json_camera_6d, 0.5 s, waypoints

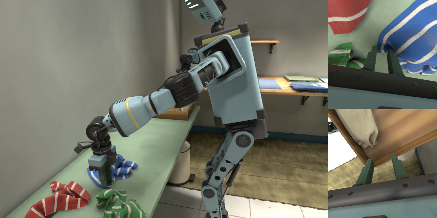R 153 -152 1713, -2 97 25, -85 -15 50, 40. L -211 263 860, 5 94 33, 29 -33 90, 24. Base. Camera 548, -3 -95 -32
{"right": {"position": [0.153, -0.152, 1.713], "rotation": [-0.520, 0.203, -0.830, -0.854, -0.148, 0.499], "gripper": 0.040}, "left": {"position": [-0.211, 0.263, 0.860], "rotation": [-0.957, -0.052, 0.286, 0.287, -0.326, 0.901], "gripper": 0.024}, "base": [0.000, 0.000, 0.000]}

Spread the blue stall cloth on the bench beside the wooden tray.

{"right": {"position": [0.153, -0.152, 1.713], "rotation": [-0.517, 0.201, -0.832, -0.855, -0.148, 0.496], "gripper": 0.040}, "left": {"position": [-0.208, 0.264, 0.863], "rotation": [-0.957, -0.059, 0.284, 0.288, -0.318, 0.903], "gripper": 0.024}, "base": [0.000, 0.000, 0.000]}
